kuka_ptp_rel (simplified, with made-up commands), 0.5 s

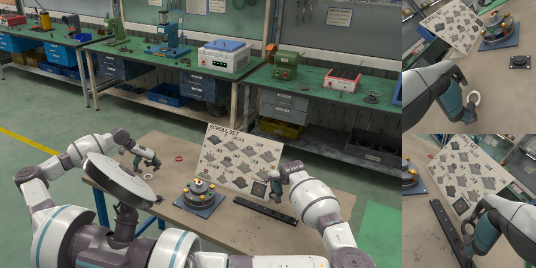R joints -24 99 66 112 87 -57 15, 702 -434 108, 3 0 -100, 95 31 3, 28, tips 24 25 135, 25 90 135, 9 56 79. L joints 111 57 -70 96 99 -65 -26, 785 237 42, 0 -2 -100, -48 88 -2, 33, tips 23 -22 138, 23 -96 140, 8 -55 93. Torso joints 304. Base. Camera -525 -457 1104, 83 25 -50, 29 -96 0

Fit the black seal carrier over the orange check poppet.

R: PTP_REL {A1 5.43, A2 -4.99, A3 0.54, A4 14.24, A5 -3.34, A6 -6.68, A7 10.27}
R: GRIP(12.7)
L: PTP_REL {A1 -0.04, A2 -0.05, A3 -0.01, A4 -0.16, A5 0.05, A6 0.00, A7 -0.12}
